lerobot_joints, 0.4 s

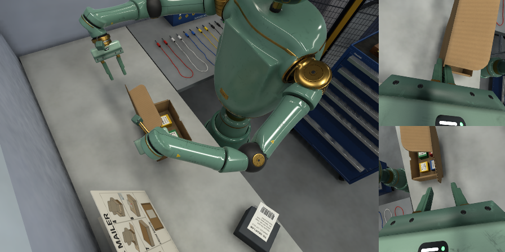R joints 73 39 -56 69 138 -115 -23, 544 -226 229, -11 54 -84, 99 1 -12, 44. L joints 67 23 -52 71 121 -107 -16, 544 84 191, -10 -55 -83, -99 1 11, 3. Torso joints 401. Base. Camera 687 483 945, -33 -43 -84, -87 49 10
{"right_j1.pos": 73.2, "right_j2.pos": 39.4, "right_j3.pos": -56.0, "right_j4.pos": 69.2, "right_j5.pos": 138.1, "right_j6.pos": -115.5, "right_j7.pos": -23.2, "right_grip.pos": 40, "left_j1.pos": 66.8, "left_j2.pos": 22.8, "left_j3.pos": -52.0, "left_j4.pos": 71.0, "left_j5.pos": 120.9, "left_j6.pos": -107.4, "left_j7.pos": -15.6, "left_grip.pos": 2, "t1.pos": 400.7, "forward.pos": 0.0, "left.pos": 0.0, "turn_left.pos": 0.0}

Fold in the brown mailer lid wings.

{"right_j1.pos": 69.6, "right_j2.pos": 40.3, "right_j3.pos": -55.5, "right_j4.pos": 75.5, "right_j5.pos": 133.1, "right_j6.pos": -109.4, "right_j7.pos": -21.2, "right_grip.pos": 40, "left_j1.pos": 66.3, "left_j2.pos": 23.3, "left_j3.pos": -51.7, "left_j4.pos": 71.6, "left_j5.pos": 120.6, "left_j6.pos": -106.6, "left_j7.pos": -15.1, "left_grip.pos": 16, "t1.pos": 400.7, "forward.pos": 0.0, "left.pos": 0.0, "turn_left.pos": 0.0}
